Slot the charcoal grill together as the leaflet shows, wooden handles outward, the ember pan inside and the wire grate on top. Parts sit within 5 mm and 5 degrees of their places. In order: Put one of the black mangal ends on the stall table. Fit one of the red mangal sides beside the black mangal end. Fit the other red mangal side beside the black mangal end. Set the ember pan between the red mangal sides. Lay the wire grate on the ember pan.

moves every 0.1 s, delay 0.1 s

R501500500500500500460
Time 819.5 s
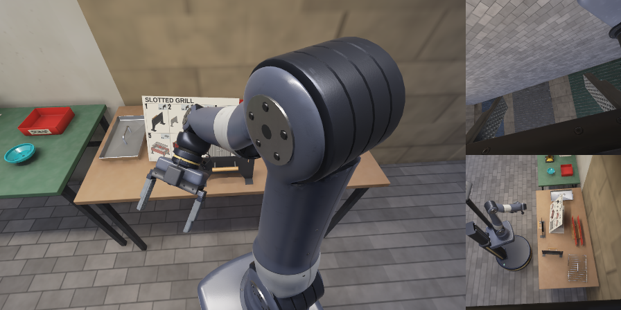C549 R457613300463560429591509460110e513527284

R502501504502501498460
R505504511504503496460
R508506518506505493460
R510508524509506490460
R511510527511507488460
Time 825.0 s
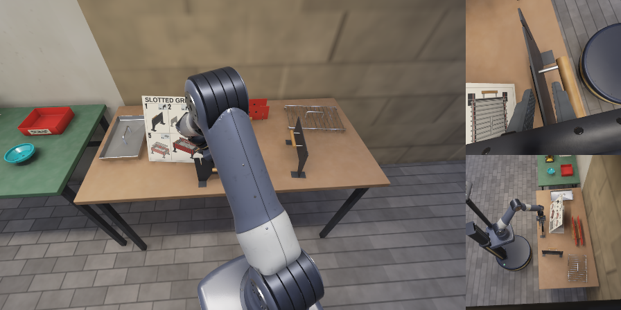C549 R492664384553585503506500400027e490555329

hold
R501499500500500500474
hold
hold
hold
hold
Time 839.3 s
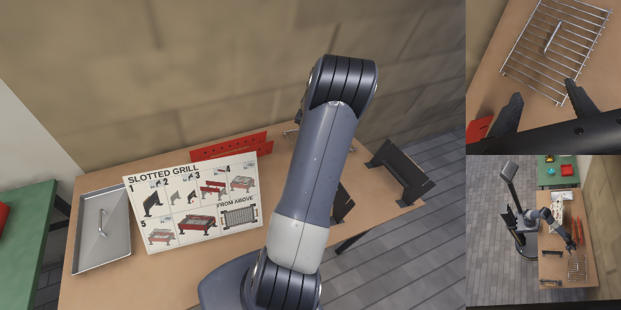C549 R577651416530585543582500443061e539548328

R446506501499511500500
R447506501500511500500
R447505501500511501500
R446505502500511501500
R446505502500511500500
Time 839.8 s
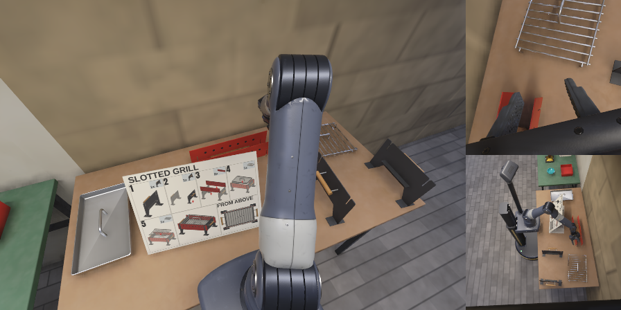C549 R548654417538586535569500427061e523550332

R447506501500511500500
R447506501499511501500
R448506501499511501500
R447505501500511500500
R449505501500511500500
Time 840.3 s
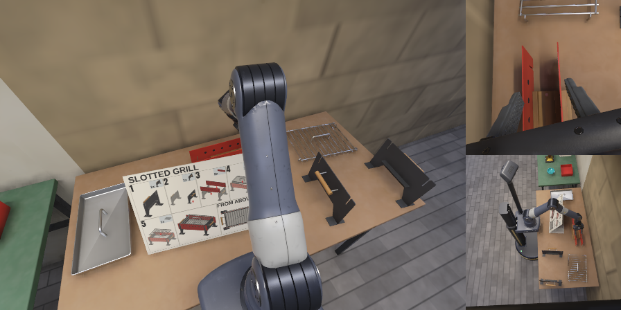C549 R521657419543586527553500415061e507557337

R453508501500510501500
R461512501500508501500
R474516501500506500500
R489517501500503500500
R498511500
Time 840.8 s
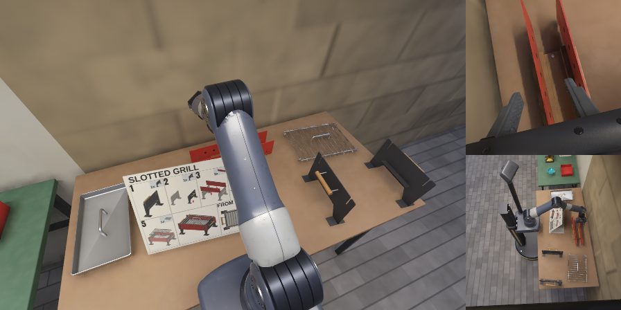C549 R495663420547586518536499407061e493568342

hold
hold
R501499500
hold
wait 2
R502500500
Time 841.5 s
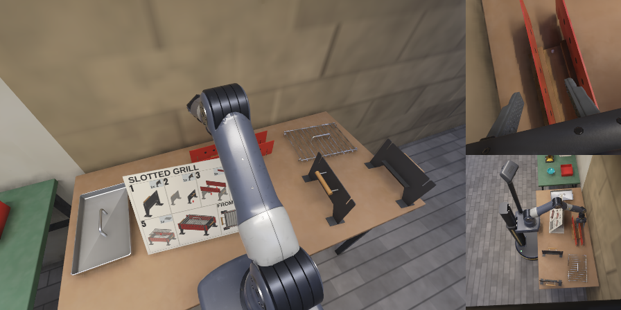C549 R494666420547586517535499407061e493570343

hold
R502499499
hold
hold
R502508501500500500464
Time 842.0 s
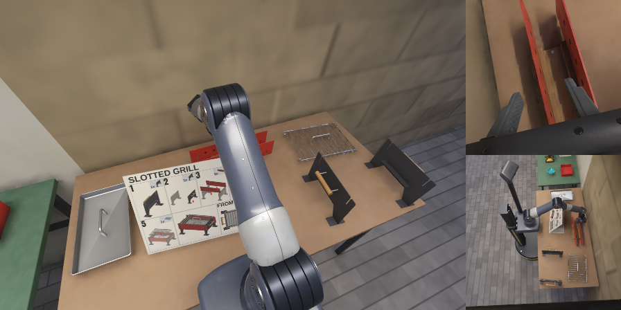C549 R495666420547586518536500407061e493570343

R504517502
R506522503500501500500
R506522503
R505520502
R503515501
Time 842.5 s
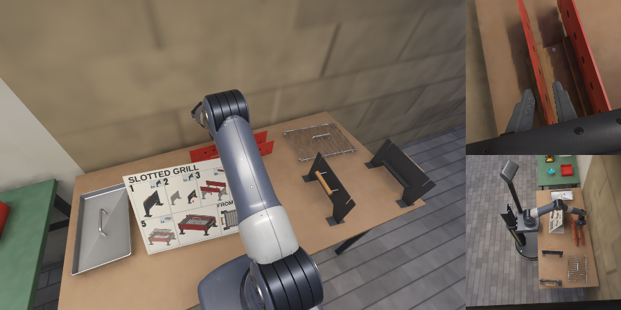C549 R497675422547586517535499406028e493576347

R501508500
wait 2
R501499499
hold
R501499500500501501476
hold
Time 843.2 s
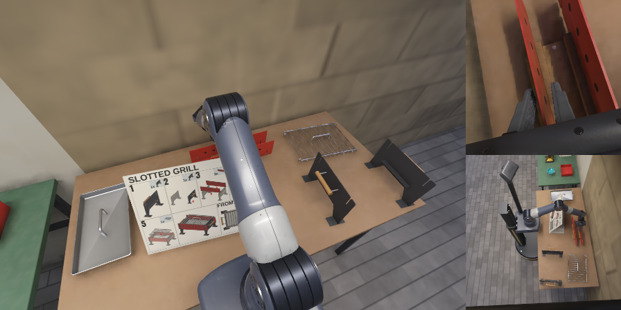C549 R497680422547586517535499406025e493579348

R500500499500500500500
hold
hold
R501499499
R501495499
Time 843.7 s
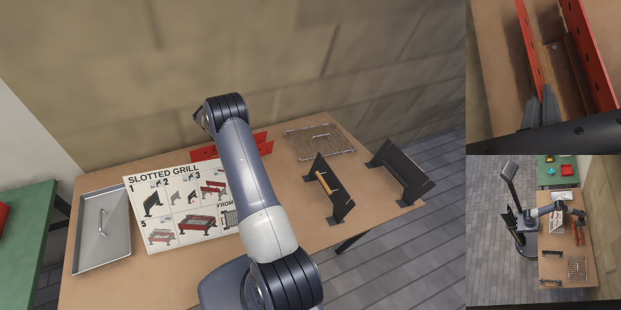C549 R497680422547587517534500406003e493579348

R501486499
R501476499
R501471499
R500471499
R500477500
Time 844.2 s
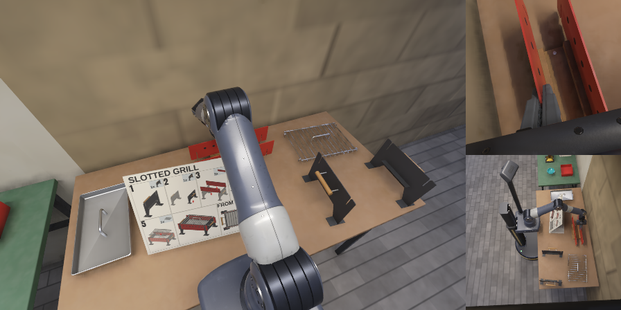C549 R498671422547587517534499406003e494574346

R500484500
hold
hold
R500498499
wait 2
R511492499
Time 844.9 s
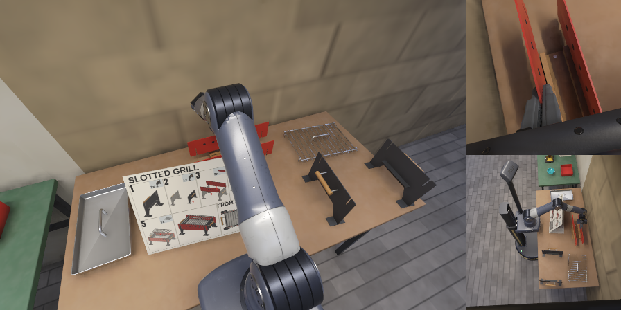C549 R497666422547587517534499406003e494571344

R523487498
R535483498
R541480498
R546478498
R547477497
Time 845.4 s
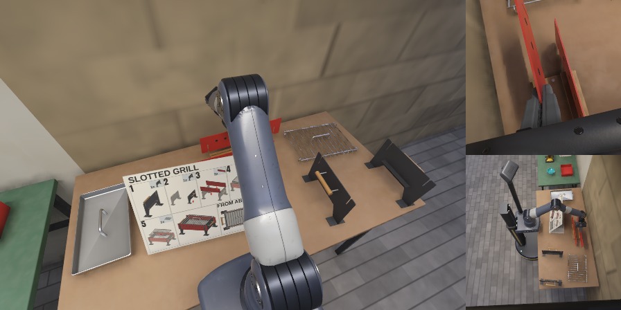C549 R513659422547587517534500406003e502564342

R549477497
R548478496
R550479495500502499500
R549481493500504500500
R549484490500505500500
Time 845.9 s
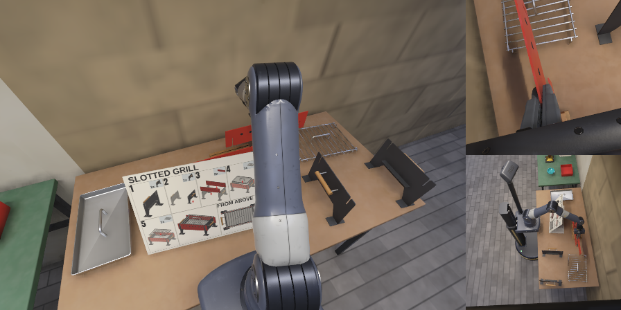C549 R538649420547587516534499406003e516555338

R550486488501506499500
R550488486501507499500
R550490483500508500500
R549493481500509500500
R548495480500510500500
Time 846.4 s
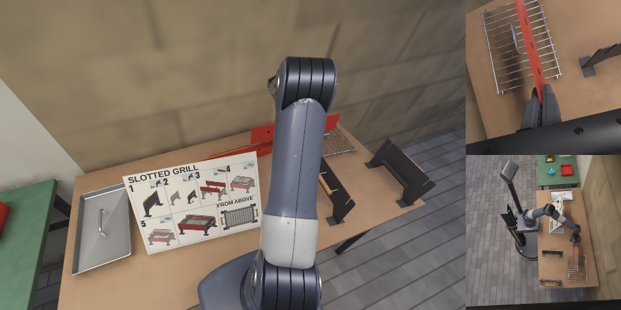C549 R568643412549587510520500402003e528551333

R549496478500511499500
R548496477500512499500
R544497478501511500500
R538497481501509500500
R529497486500507499500
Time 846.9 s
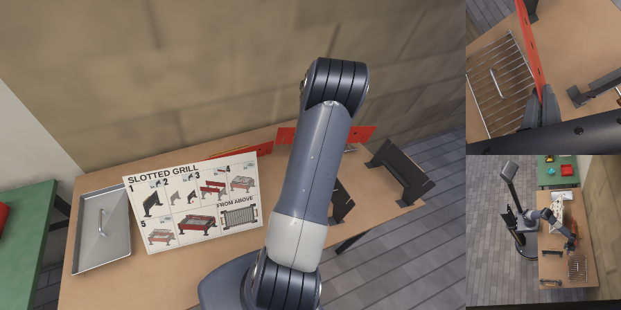C549 R593643401550587500500500400003e540551331

R521497489500505499500
R510498494500502500500
R502497497500501500500
hold
hold
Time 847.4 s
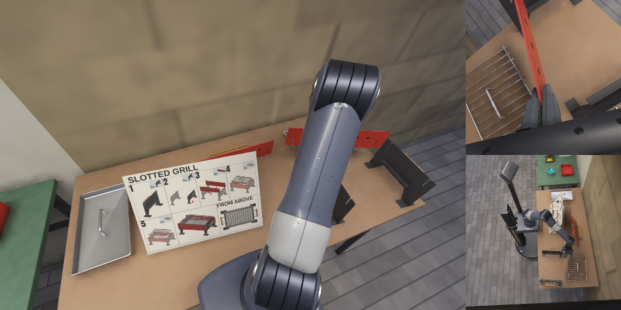C549 R601643397550586497493500400003e544552330

hold
hold
hold
R498497498
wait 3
R510492498500496500500
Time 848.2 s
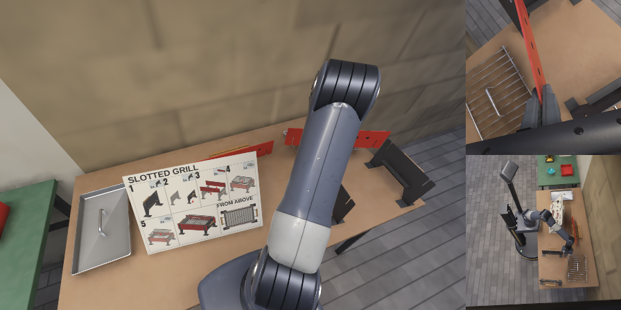C549 R601642397550586497493500400003e544551330

R521487496500492500500
R533483494501489500500
R538483493501488500500
R540486493500487499500
R538490493500488499500
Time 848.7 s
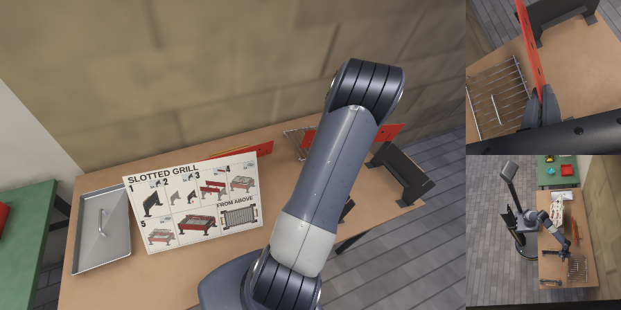C549 R616636395549587507512501401003e549549325

R526500495500492499500
R512510497500497500500
R502514498
R499513498
R498513499
